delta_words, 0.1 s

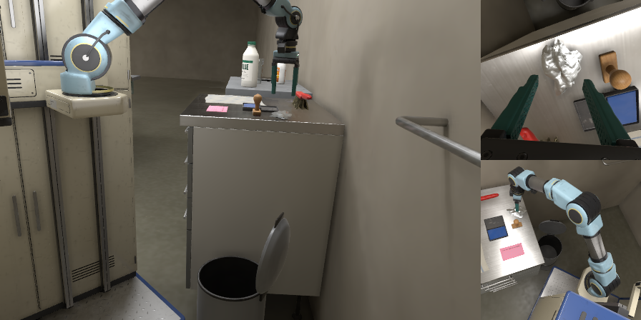R 162 144 1280, 3 100 6, -91 0 41, 62. Camera 1110, 2 30 95, 100 -6 0

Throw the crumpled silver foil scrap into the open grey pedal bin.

R right 0 tipaway 0 close 3
